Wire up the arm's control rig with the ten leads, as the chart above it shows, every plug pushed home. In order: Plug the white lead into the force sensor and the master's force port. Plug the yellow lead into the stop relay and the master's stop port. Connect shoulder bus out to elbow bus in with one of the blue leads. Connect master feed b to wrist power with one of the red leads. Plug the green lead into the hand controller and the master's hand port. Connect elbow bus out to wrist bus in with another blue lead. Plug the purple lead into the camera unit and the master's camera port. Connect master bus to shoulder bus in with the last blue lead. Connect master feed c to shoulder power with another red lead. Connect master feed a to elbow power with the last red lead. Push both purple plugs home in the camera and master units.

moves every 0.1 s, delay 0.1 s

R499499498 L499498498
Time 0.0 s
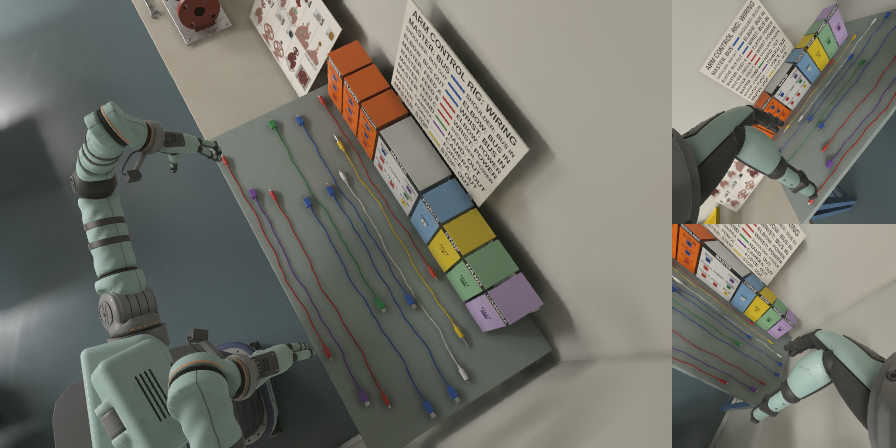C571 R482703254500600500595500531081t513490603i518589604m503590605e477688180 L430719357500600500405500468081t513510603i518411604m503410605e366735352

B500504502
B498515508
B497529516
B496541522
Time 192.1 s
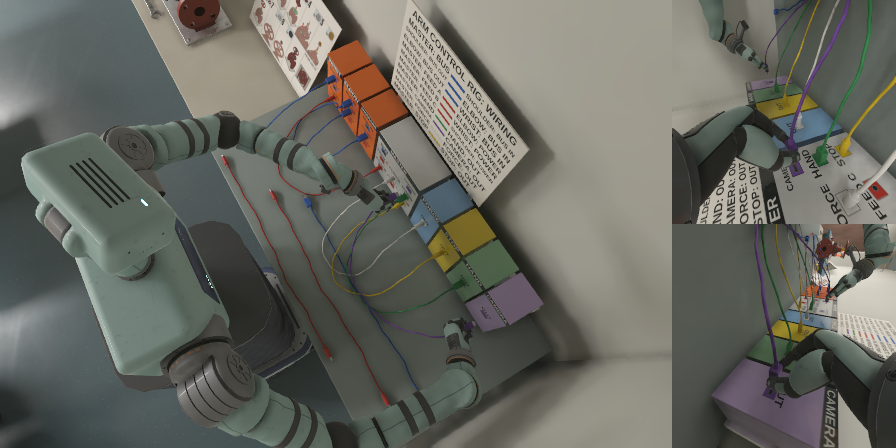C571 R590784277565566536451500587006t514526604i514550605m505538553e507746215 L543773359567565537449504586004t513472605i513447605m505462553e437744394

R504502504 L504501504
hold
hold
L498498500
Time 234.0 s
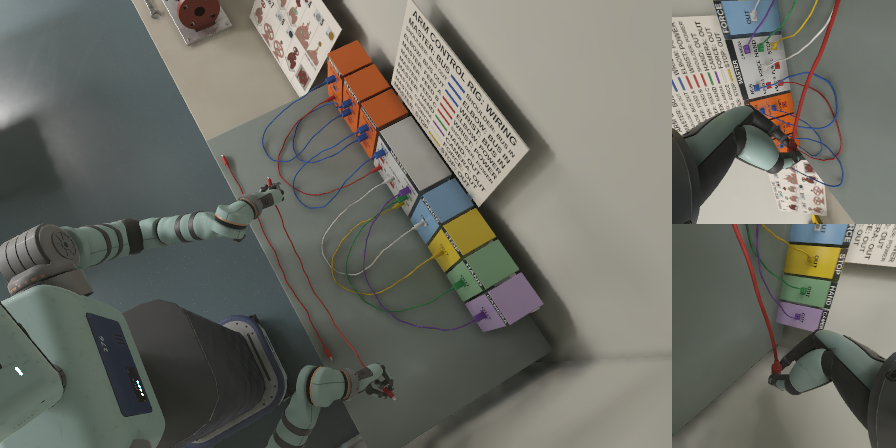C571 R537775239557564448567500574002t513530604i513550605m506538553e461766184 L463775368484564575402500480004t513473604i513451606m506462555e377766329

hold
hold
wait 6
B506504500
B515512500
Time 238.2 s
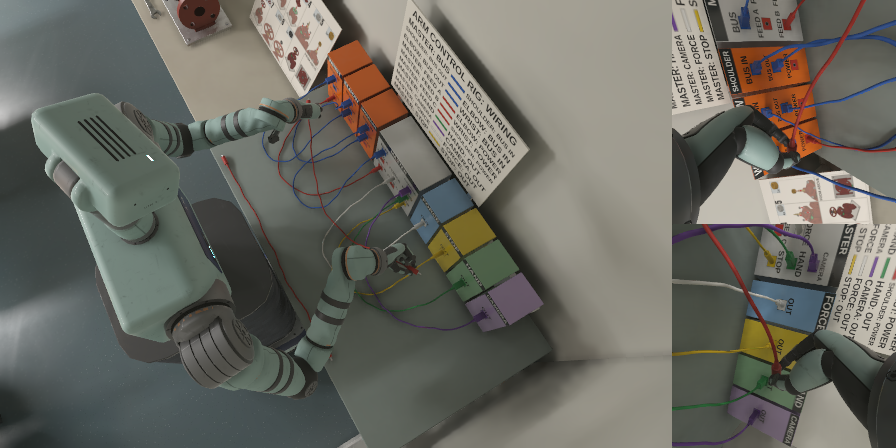C571 R552772314568564464546501589002t513529604i513550605m506538553e485766245 L487773428493572569401486504003t513473604i513451605m506462555e400764398

R475494519501484500500e505496491 L494493490492514508500t500491497i501508497
R479498522500484500500 L496495490493514507500t501490497i502509497m500500498
R483502525500484501500 L499497490494515505500
R487506528500483501500 L505502489496516502500
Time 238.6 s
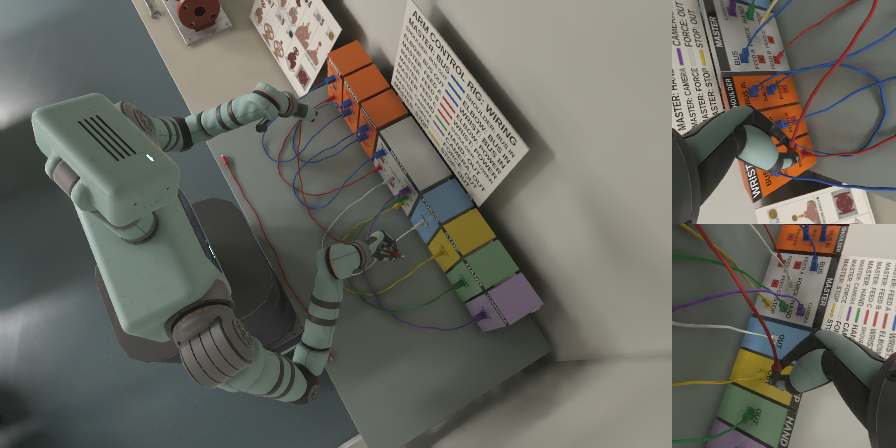C571 R542771324574564482524501597002t513529604i513550605m506538553e488764243 L485771424499578562407477527003t512472604i514452605m506462554e400762402

R490509530500483500500 L510507488498516500500i501510496
R491510530501484500500 L513510487499517498500t502492498i501509497
R491510530501484501500 L515511487499518496500t502491497i501510496
R492510531500484501500 L516512487500518496500
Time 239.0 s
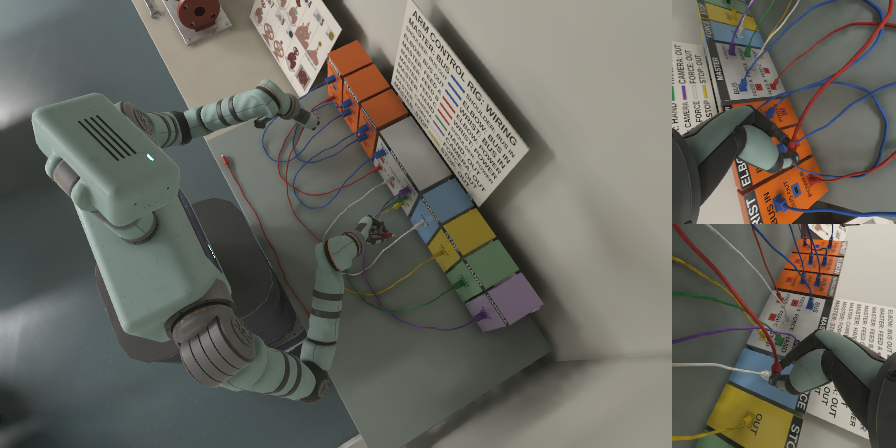C571 R538775336577564498502501600002t513529604i513550605m506538553e492762244 L490774419513580559415478548002t512472604i514452605m506462553e399761404

R492510531500484501500 L516512488500517496500
R493512531501483501500 L517513487499517495500
R494514531501483501500 L518514488499517494500
R497517532501484500500 L520517488499516492500
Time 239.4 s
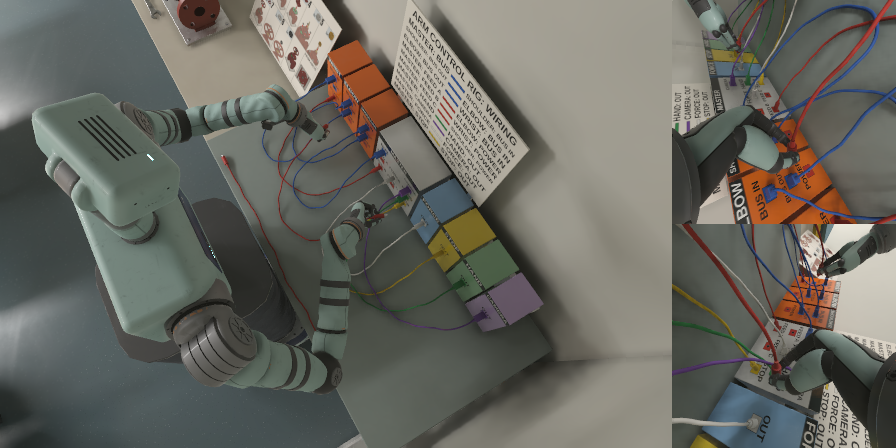C571 R534782352574565518475501597002t512529604i513550605m506538553e502757251 L499781413535579551431484571003t513473604i513452605m506462553e400760405

R499521533501485500500 L522521488498515491500e507504493
R501523533500485501500 L523523488497514490500
R503523530500486501500 L524523490497513489500
R507519524500490501500 L522521494498510491500
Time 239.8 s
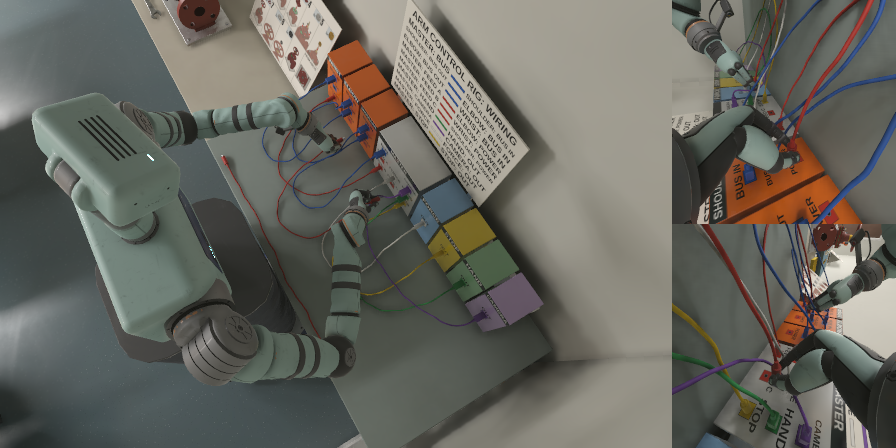C571 R533790365568565533457501590002t512529604i513550605m506538553e508753259 L508789408553575540446493584003t513473604i513452605m506462553e403761403

R509514517500494500500 L518516499499506494500
R509508510 L513510501499503497500
R506503505 L509506502t501492498i502508497
R503500502 Lt501495499i501505499
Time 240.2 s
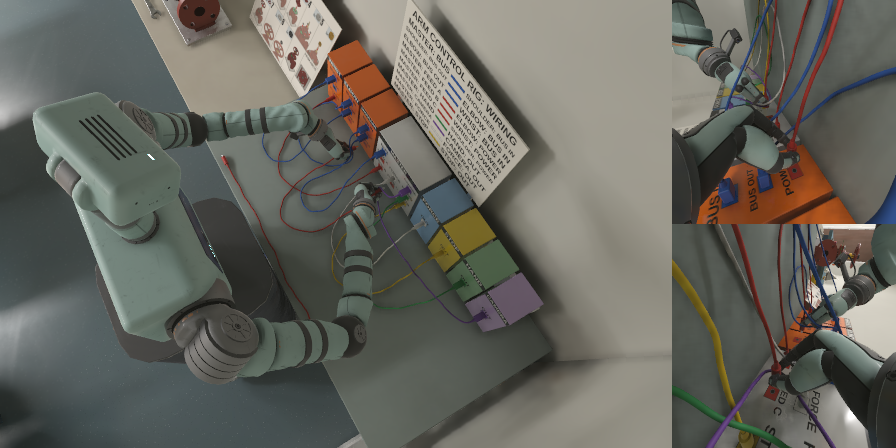C571 R537797374565565539448501585002t512529605i513549605m506538553e512748268 L517797407564570532455500589003t513473604i513452605m506462553e409761402

Lt500496499i500504499m500500501
Li500504499m500500502
hold
Lm500500502
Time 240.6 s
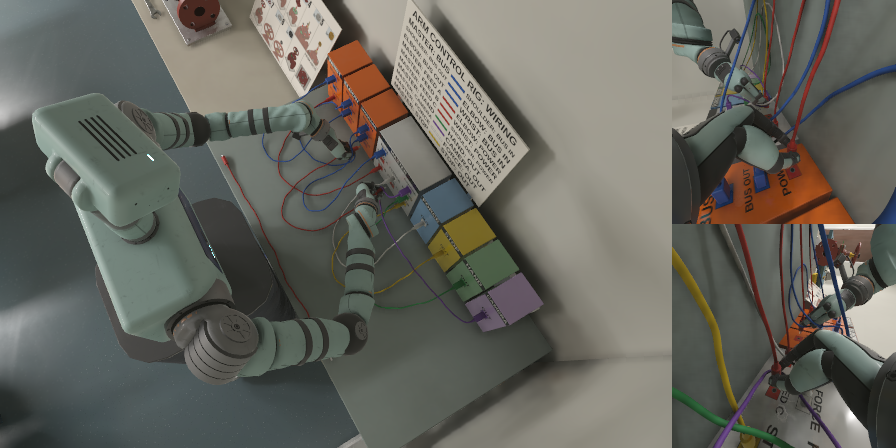C571 R538798374565565539448500585002t512529605i513549605m506538553e513747269 L518798408564570532455500589003t513473604i513452605m506463554e410761402

hold
L501499500
hold
hold
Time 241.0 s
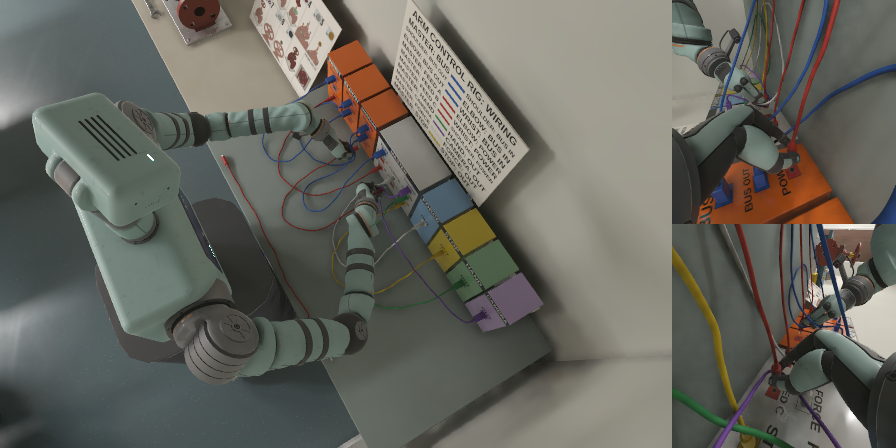C571 R538798374565565539448500585002t512529605i513549605m506538553e513747269 L519798408564570532455500589003t513473604i513452605m506463556e411761402

hold
R502499502500502501500 L502499501500498500500
R505500504500503501500 L505499502500497500500
R506500504500504501500 L506499503500497501500
